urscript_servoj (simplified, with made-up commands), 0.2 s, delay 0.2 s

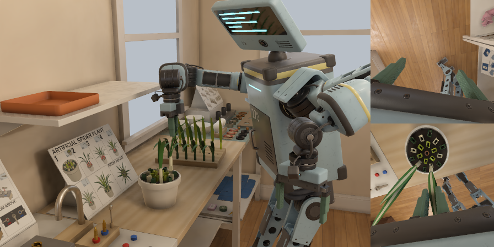R joints 107 15 -86 93 -81 93 109, 426 -11 304, -4 4 -100, -51 -86 -1, 15. L joints 56 133 -73 136 97 -58 45, 137 524 227, -1 2 -100, 63 -78 -2, 110. Torso joints 504. Base. Camera 517 1375 686, -9 -97 -24, -99 10 -2
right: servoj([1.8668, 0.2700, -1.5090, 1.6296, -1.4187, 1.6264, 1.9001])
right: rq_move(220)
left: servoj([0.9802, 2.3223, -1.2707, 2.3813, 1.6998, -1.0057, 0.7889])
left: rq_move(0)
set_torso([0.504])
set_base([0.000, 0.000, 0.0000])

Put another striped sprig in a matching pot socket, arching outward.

right: servoj([1.8174, 0.2763, -1.5436, 1.6455, -1.4694, 1.5816, 1.9023])
right: rq_move(235)
set_base([0.000, 0.000, -0.0001])
